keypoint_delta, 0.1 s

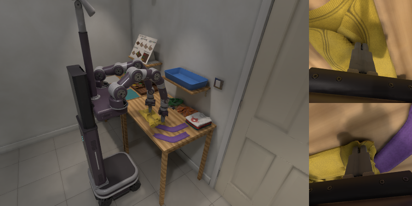R 94 926 1275, -5 100 -1, 37 1 -93, 3. L -23 916 1419, -1 100 0, 99 1 -12, 2. Base. Camera 951, 1 50 86, 100 -2 0

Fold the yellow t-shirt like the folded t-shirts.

R500500500502501496498500504 L500496500505501499497501500 B500500500
